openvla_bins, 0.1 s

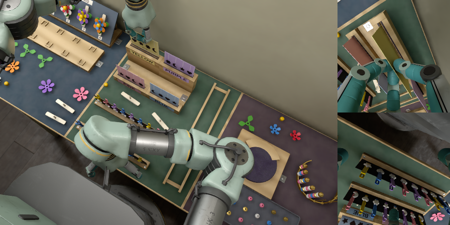R -148 138 769, -3 36 93, -85 -50 17, 135, tips 0 -76 146, 65 37 147, -65 38 146. L -83 -240 860, 1 36 93, 48 -82 31, 0, tips 0 8 147, 5 -4 147, -7 -5 145. Base. Camera 897, 3 -36 -93

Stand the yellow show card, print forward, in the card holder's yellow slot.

128 128 128 128 128 128 243 128 128 128 128 128 128 128 128 128 128 129 130 128 128 128 0 128 128 128 128 128 128 128 128 128 128 128 128
